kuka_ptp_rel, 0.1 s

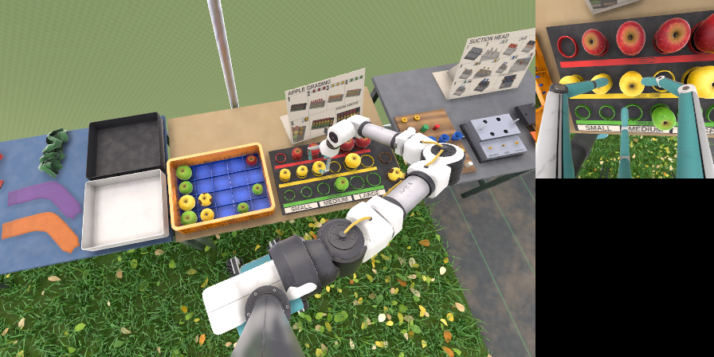R joints 70 80 -104 91 -92 51 -34, 414 -460 115, 8 7 -99, -70 -70 -11, 72, tips 0 -42 199, 37 21 199, -37 21 199. Torso joints 494. Base. Camera 26 -35 1253, 33 -13 -93, -39 -92 -1

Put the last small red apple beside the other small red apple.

PTP_REL {A1 0.38, A2 -0.77, A3 0.52, A4 1.07, A5 -1.35, A6 0.58, A7 6.24}
GRIP(72.5)
